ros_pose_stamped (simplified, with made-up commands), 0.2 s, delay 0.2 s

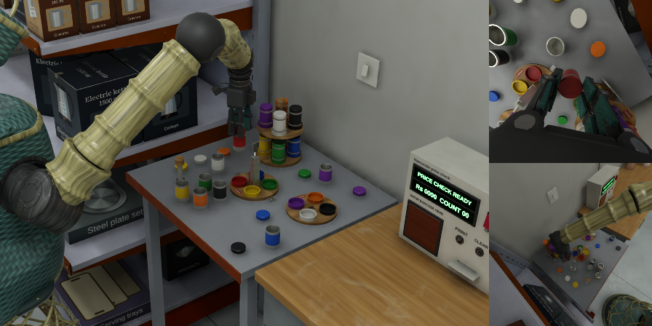R 803 -117 145, 0 1 -100, 92 39 1, 38. Base. Camera -626 -1546 1223, 61 60 -51, 70 -71 1
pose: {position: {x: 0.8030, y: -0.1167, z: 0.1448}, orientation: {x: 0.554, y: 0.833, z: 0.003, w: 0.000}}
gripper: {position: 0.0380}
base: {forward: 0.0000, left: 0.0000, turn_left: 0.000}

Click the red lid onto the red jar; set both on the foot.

pose: {position: {x: 0.7385, y: -0.1816, z: 0.1268}, orientation: {x: 0.533, y: 0.846, z: 0.003, w: 0.000}}
gripper: {position: 0.0000}
